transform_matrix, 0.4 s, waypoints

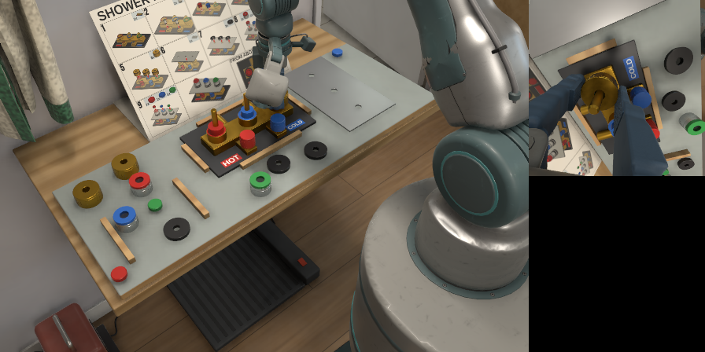R 555 -38 79, -1 0 -100, -82 57 1, 50. Camera -152 469 773, 57 -38 -73, -58 -81 -4
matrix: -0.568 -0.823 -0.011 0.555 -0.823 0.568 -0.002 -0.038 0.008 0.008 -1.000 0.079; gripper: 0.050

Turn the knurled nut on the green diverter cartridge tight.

matrix: -1.000 0.023 0.000 0.577 0.023 1.000 0.003 -0.028 0.000 0.003 -1.000 0.078; gripper: 0.039
